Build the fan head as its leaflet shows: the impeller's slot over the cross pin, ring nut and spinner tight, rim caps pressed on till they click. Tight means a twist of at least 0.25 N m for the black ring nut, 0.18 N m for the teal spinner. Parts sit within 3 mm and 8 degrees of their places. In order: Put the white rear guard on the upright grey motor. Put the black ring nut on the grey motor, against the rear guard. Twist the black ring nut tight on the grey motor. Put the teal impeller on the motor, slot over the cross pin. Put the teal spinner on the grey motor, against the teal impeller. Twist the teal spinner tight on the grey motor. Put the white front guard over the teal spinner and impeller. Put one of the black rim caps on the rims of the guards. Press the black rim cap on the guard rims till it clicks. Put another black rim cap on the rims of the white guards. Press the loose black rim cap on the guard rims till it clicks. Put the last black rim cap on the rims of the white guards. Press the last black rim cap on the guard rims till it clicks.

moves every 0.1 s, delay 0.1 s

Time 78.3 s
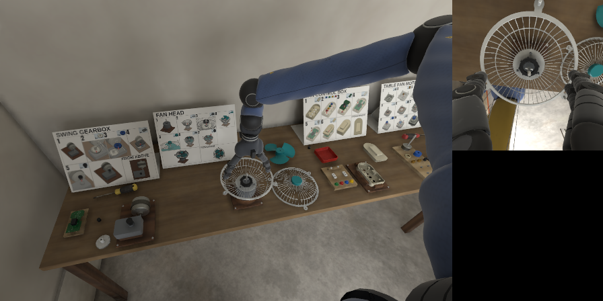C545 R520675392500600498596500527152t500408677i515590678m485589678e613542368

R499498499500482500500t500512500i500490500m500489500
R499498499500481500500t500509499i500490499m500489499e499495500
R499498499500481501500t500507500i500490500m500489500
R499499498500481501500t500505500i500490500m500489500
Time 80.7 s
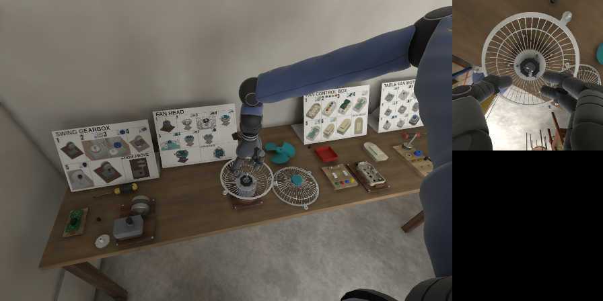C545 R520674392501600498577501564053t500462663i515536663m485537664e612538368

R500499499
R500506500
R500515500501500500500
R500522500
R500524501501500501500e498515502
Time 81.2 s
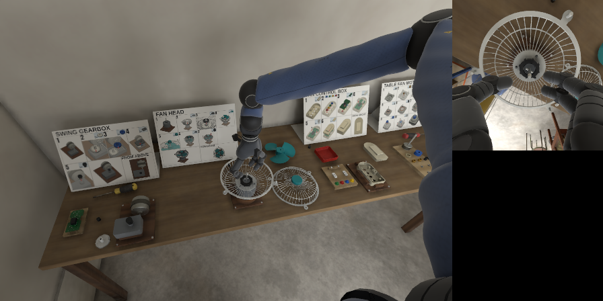C545 R520677393501600498577501564053t500462662i515537663m485537664e612540369

R500521501502500501500
R500517500
R499512499
R500508499
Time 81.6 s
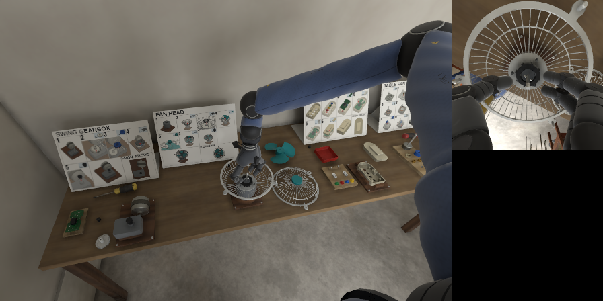C545 R520686393500600500577500564053t500461662i515537663m485537664e610546370

R500507499
R500507499
R499507499
R499506499
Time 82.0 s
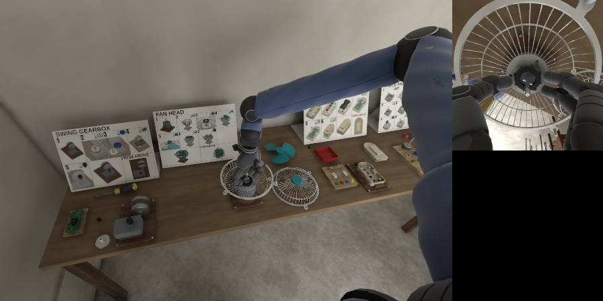C545 R520690394500600500577500564053t500461662i515537663m485537664e610548370

R499504499
hold
hold
Rt500505496i500495496m500495496
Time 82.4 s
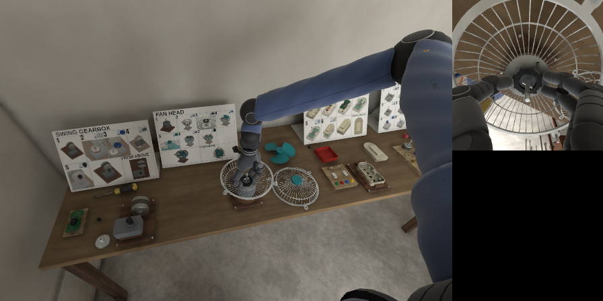C545 R520693394500600500577500564053t500462662i515537663m485537664e609550370

Ri500495496
Ri500495498
Rt500499502i500501501m500501501
Rt500501502i500499501m500499501
Rt500502501i500498499m500498499
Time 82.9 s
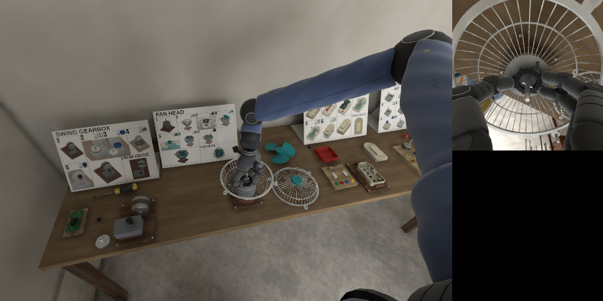C545 R520693394500600500577500564047t500464660i515533661m485534661e610550370

Rt500503498
hold
hold
Rt500504498m500497498
Rt500505497i500497499m500496498
hold
Rt500506497i500496499m500495499
hold
Rt500508497m500494498
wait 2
R499499499500510500500t500509496i500495499m500493498
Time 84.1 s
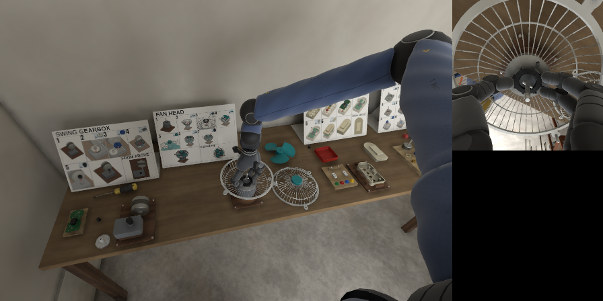C545 R520693394500600500577500564047t500464660i515533660m485534660e609550370

R499499499500520500500
R499499499500525500500t500510496i500494499m500492498
R499499499500525500500e503506499
R499498499500525500500t500511495i500493498m500491497
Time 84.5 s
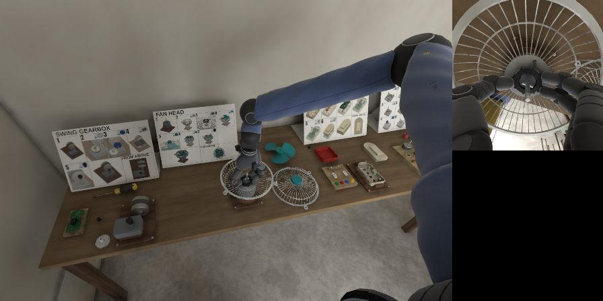C545 R520693394500600500589500545047t500464660i515533660m485534660e610552370

R499498499500526500500
R499499499500526500500
R499499499500525500500t500513494i500492498m500490496
R499498499500525500500
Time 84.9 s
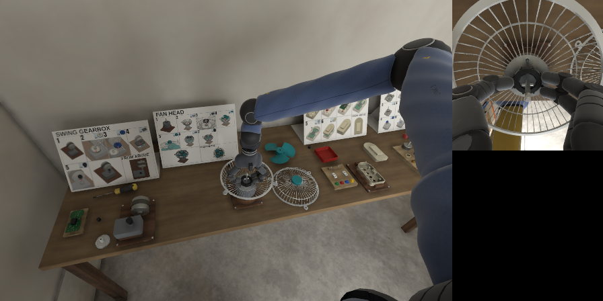C545 R520693394500600500600500509047t500464660i515533660m485534660e611554369

R499498499500525500500e504507498
R499498499500525500500t500514494i500491498m500488496
R499498499501525500500
R499498499501525500500
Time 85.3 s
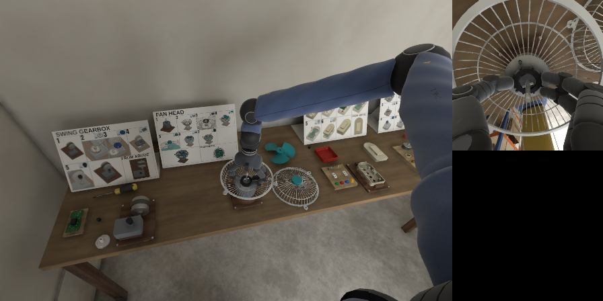C545 R520693394500600500596500473047t500464660i515533660m485534660e613557369

R499498500500525500500e504506498
R499498500500525500500
R499498500500525500500
R499498500500525500500e504504498
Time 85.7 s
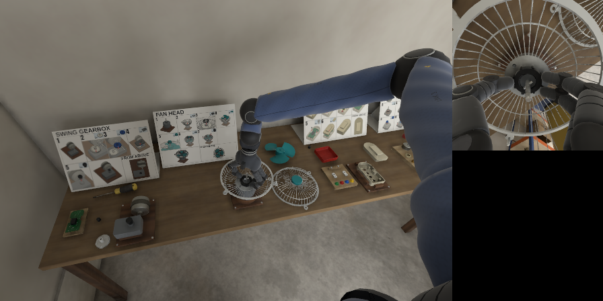C545 R520693394500600500580500440047t500464660i515533660m485534661e613559368

R499498499500525501500
R499498499501524500500
R499498499501525500500
R499498500501525500500
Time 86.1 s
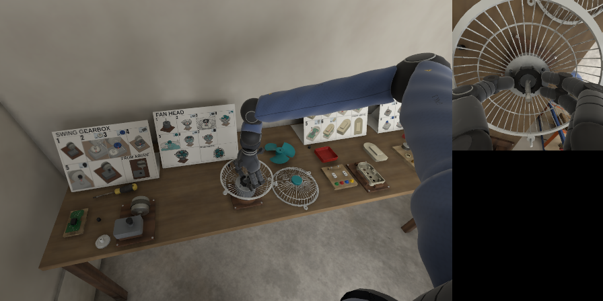C545 R520693394500600500554500416047t500464660i515533660m485534661e614561368

R499498500500525500500
R499498500500525500500e503506498
R499498500501525500500
R499498499501525500500
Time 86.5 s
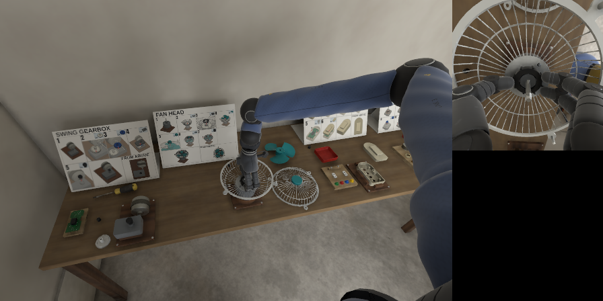C545 R520693394500600499520499402047t500465660i515533660m485534661e615564367

R499498499501525500500e504503498
R499498500501525500500
R499498500500525500500
R499498500500525500500
